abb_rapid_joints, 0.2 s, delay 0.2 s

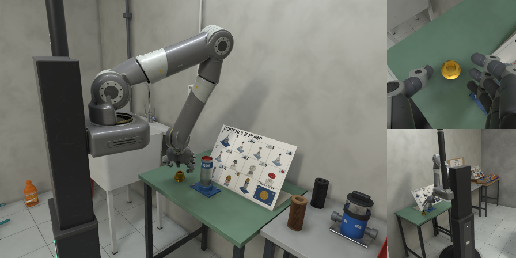R joints 17 60 16 141 -23 -52 68, 421 164 102, 37 55 -75, 83 -55 0, 66, tips 0 -45 176, 30 43 178, 0 44 178, -30 44 178. Torso joints 936. Base. Camera -174 -838 659, 53 79 -30, 84 -55 4
MoveAbsJ [16.7,60.3,15.5,140.9,-22.7,-51.7,67.9], vmax, fine, tool0;
g_MoveTo 65.6;
Set_thumb [0.0,-45.3,175.7];
Set_index [30.3,42.9,177.7];
Set_middle [0.0,43.6,178.2];
Set_ring [-30.3,43.9,178.4];
Set_torso [936.5];
Set_base [0.0,0.0,0.0];

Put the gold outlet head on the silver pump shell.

MoveAbsJ [7.5,56.1,15.7,139.9,-10.3,-42.9,65.9], vmax, fine, tool0;
g_MoveTo 59.0;
Set_thumb [0.0,-39.2,175.2];
Set_index [30.3,40.3,177.8];
Set_middle [0.0,40.3,177.7];
Set_ring [-30.3,40.1,177.9];
